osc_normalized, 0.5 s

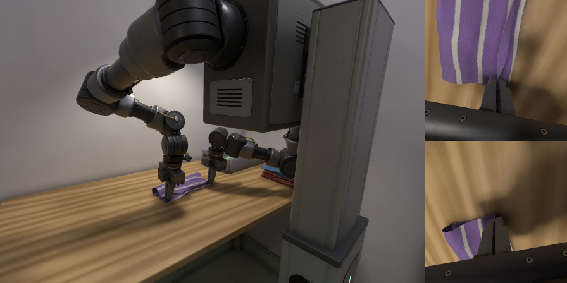R 405 -103 25, 21 0 -98, -98 0 -21, 2. L 397 119 24, 23 0 -97, -97 0 -23, 3. Base. Camera -255 498 391, 72 -66 -21, -67 -74 2

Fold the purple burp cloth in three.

[-0.002, 0.008, 0.002, 0.003, 0.085, 0.001, 0.38, -0.025, 0.003, 0.007, -0.001, 0.089, 0.000, 0.37, 0.000, 0.000, 0.000]
